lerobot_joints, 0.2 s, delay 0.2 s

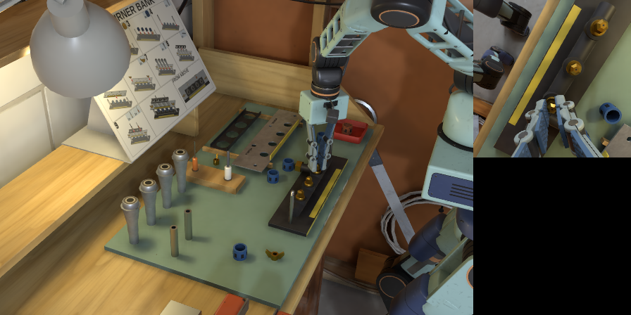R joints -64 54 -70 137 75 52 165, 354 26 83, 0 0 -100, 71 71 0, 12. Torso joints 378. Base. Camera 55 1199 835, 34 -78 -53, -91 -41 2
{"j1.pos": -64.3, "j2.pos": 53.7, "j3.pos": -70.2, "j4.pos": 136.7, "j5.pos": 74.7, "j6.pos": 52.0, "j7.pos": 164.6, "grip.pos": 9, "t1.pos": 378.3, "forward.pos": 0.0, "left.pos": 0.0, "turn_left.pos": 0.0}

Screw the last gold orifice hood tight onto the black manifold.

{"j1.pos": -64.2, "j2.pos": 53.9, "j3.pos": -69.9, "j4.pos": 136.6, "j5.pos": 74.9, "j6.pos": 51.9, "j7.pos": 164.7, "grip.pos": 17, "t1.pos": 378.1, "forward.pos": -0.1, "left.pos": 0.1, "turn_left.pos": 0.0}
